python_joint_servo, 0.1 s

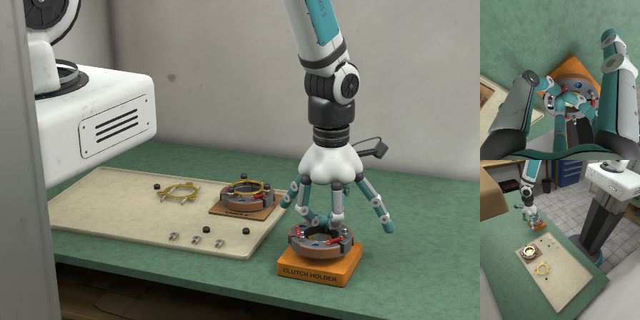R joints 17 60 97 0 24 162, 563 -151 63, 0 0 -100, -100 -3 0, 6, tips 0 -11 133, 94 -31 143, 7 9 133, -7 9 133, -102 -33 139. Torso joints 858. Base. Camera -559 -677 667, 79 49 -37, 52 -85 -2
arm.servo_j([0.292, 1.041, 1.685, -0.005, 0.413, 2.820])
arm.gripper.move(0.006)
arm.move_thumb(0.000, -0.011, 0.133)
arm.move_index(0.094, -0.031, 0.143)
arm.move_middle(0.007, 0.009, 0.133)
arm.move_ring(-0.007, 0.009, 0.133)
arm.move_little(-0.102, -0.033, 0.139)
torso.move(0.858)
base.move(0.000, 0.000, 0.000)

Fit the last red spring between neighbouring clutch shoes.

arm.servo_j([0.292, 1.043, 1.683, -0.005, 0.413, 2.820])
arm.gripper.move(0.000)
arm.move_thumb(0.000, -0.008, 0.130)
arm.move_middle(0.005, 0.006, 0.130)
arm.move_ring(-0.004, 0.005, 0.129)
